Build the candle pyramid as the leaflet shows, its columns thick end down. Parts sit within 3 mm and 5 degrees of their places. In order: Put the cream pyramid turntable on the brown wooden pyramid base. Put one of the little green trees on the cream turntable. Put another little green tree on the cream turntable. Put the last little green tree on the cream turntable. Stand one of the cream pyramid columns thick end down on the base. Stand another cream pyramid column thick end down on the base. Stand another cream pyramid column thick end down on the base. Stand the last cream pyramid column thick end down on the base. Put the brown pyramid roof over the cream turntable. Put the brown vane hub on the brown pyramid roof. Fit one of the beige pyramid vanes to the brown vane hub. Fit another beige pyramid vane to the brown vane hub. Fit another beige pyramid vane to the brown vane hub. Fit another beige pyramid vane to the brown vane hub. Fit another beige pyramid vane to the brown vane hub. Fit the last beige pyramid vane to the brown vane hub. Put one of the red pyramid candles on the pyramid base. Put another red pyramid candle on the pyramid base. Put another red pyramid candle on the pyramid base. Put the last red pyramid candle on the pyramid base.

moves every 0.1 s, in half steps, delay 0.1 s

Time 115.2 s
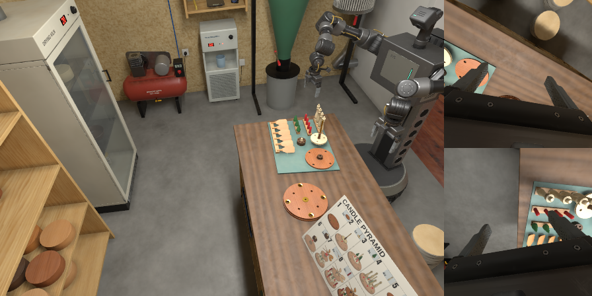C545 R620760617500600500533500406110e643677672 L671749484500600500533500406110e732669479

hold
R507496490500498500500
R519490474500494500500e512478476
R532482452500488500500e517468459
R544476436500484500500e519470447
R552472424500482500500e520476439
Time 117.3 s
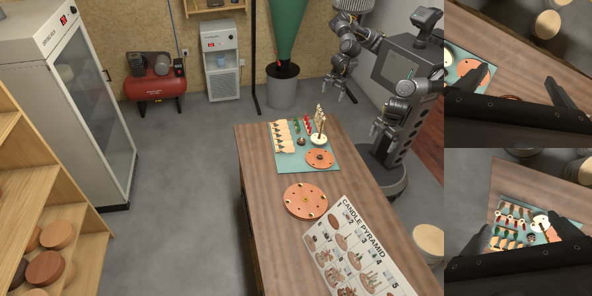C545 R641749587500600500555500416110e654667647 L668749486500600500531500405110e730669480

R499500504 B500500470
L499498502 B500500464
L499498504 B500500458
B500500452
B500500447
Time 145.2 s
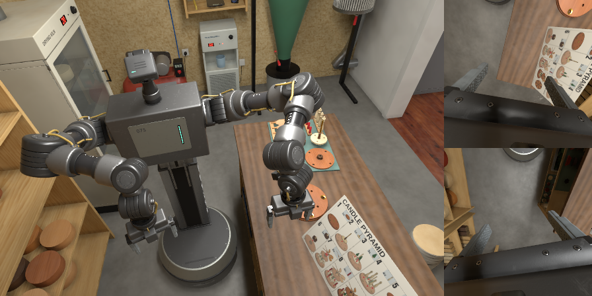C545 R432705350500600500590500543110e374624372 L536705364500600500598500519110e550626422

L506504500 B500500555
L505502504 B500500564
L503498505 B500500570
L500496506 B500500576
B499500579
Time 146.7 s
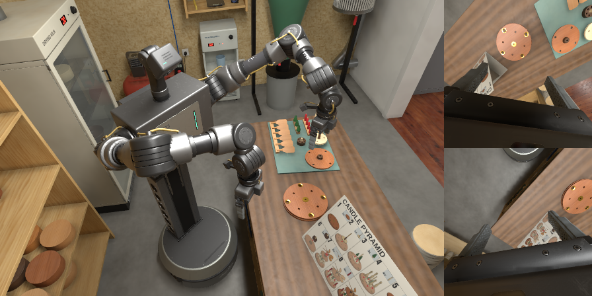C545 R505705382500600500549500587110e445624366 L582706453500600500570500572110e559626510

hold
hold
hold
hold
hold
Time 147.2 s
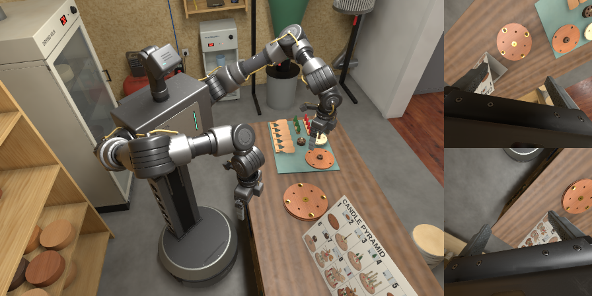C545 R505705381500600500549500587110e445624366 L582706453500600500570500572110e559626509

hold
L505490512499500497460
L514482530496500494460
L527496559487500487460
L541518582480498479460
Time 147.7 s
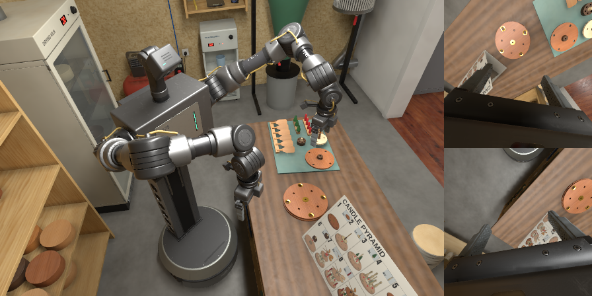C545 R504706381500600500549500587110e445624366 L583704456503600498570500572087e559625513

L547538597474498475460
L547544595473498472460e496572656
L543548594478498478500
L542548591485498482500e487594620
L540548593492496491500e486594596
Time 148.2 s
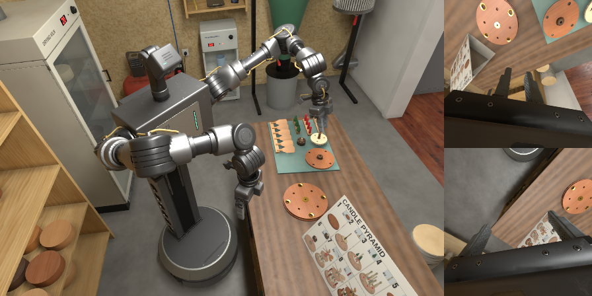C545 R505705382500600500549500587110e445624366 L595714479522595478569501573026e559640548

L540552597
L540552599
L540552599503498499500
L540550599501496498500
L540550599
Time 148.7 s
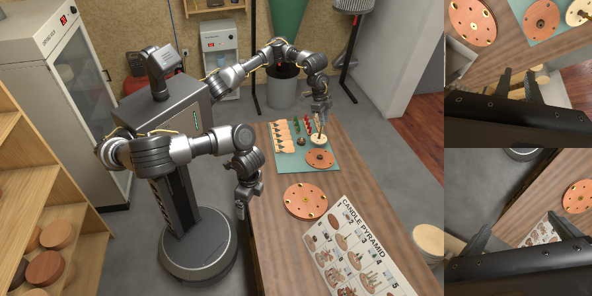C545 R505705381500600500549500587110e445624366 L605727503525594477567500574026e555661568

L538550598500496500500
L538550596502496501500
L540550599
L540550597
L540552597501496498500
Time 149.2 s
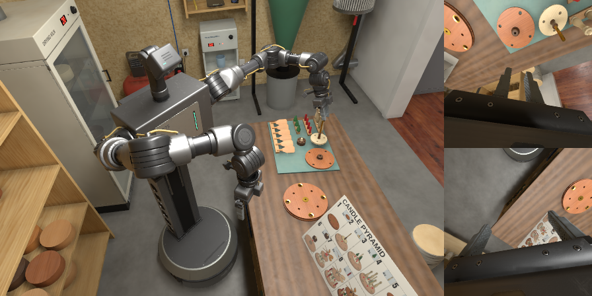C545 R505705381500600500549500587110e445624366 L615739528525594477566501576026e548674577

L538554592
L533558582
L527558565
L519550540
L510536516
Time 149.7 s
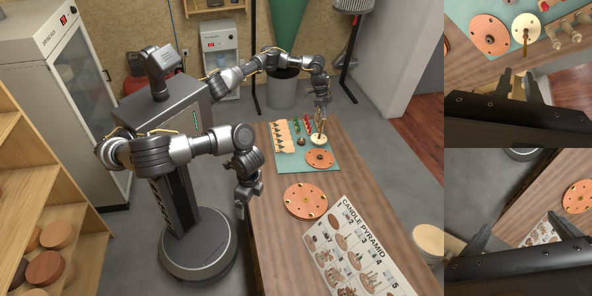C545 R505705381500600500549500587110e445624366 L623754549526594478564501577026e547677579

L503520503
hold
hold
hold
hold
L499516497500498500500
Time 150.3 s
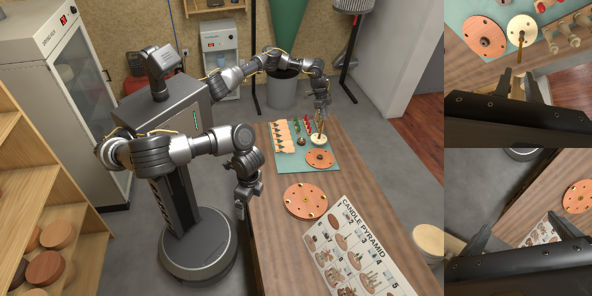C545 R504705381500600500549500587110e445624366 L624758550526594478564500577026e547677578

L497536497
L496550499
L498554499
L498552499
L498548499
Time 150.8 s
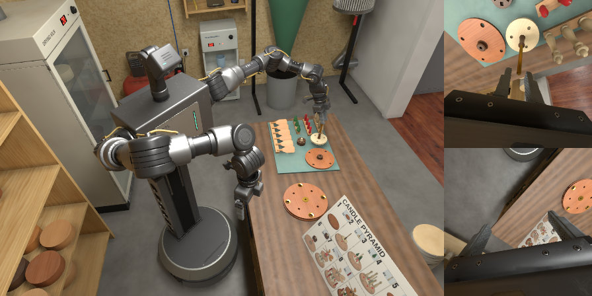C545 R505705381500600500549500587110e445624366 L624766549526594478564500577026e549677576

L497536501
L500524500e507506492
Re500502500 L500514500e501510498
L500506500
hold
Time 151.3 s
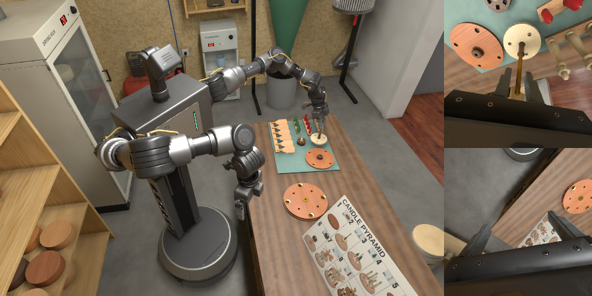C545 R504706381500600500549500587110e445624366 L624775549526594478564500577026e551677573

hold
hold
L499500497500500500474
hold
L500500500
hold
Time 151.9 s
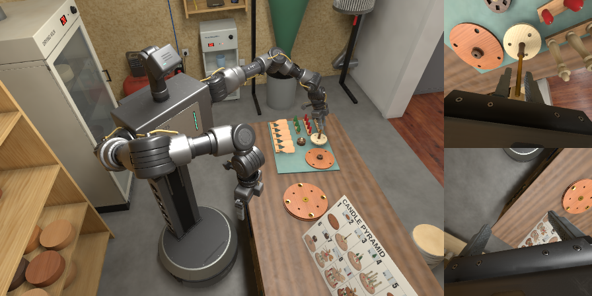C545 R505705381500600500549500587110e445624366 L623775549526594478564500577024e551678574

hold
hold
L500496500
L498490499
L498480499
L498476499
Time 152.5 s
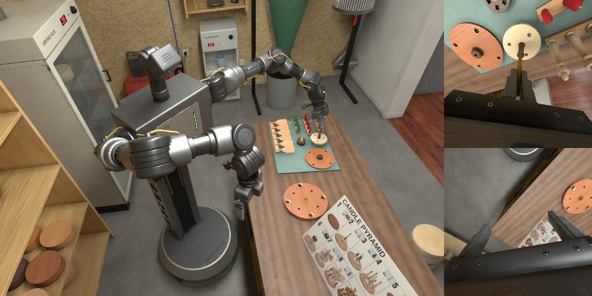C545 R505705381500600500549500587110e445624366 L623775550526594478564500577007e551678574

L500478500
L500486500
L500494500
hold
hold
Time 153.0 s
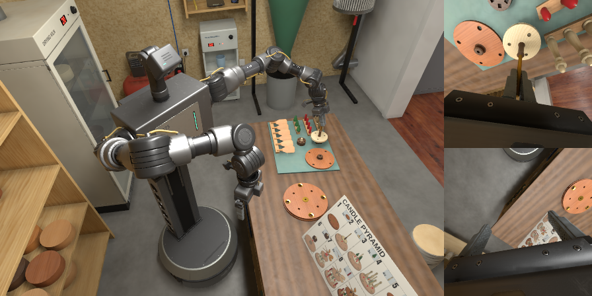C545 R505705381500600500549500587110e445624366 L623771549526594478564500577007e550677575

L495482490
L491468476500504500500
L478462445500514500500
L466470418500526500500
L460478397500544500500
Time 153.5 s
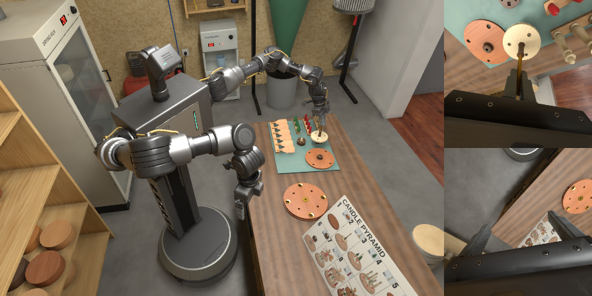C545 R505705381500600500549500587110e445624366 L620766542525594477568500573007e548677577

L457488392500558500500
L453494390499566502500
L451496392499568502500
L453496392500568500500
L453496392500568500500
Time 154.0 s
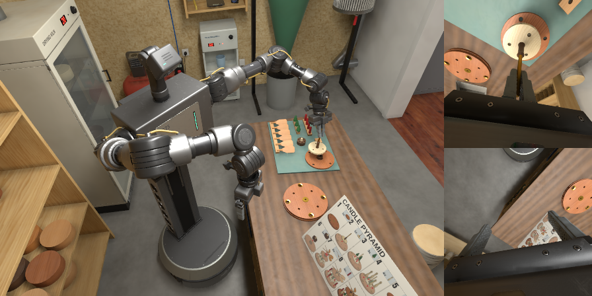C545 R505705381500600500549500587110e445624366 L609763516510594468595500530007e553675571

L453494392498568499500
L453494392499568502500
L454496395500568500500
L453496392500570500500
L453496397500568500500
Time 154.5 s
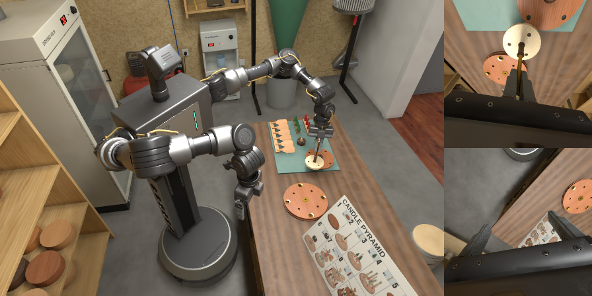C545 R505705381500600500549500587110e445624366 L598762489490594467596500471007e563671554

L453492397500568500500
L453494397500568500500
L455496399500566500500
L455500397500562500500
L456502400500554500500
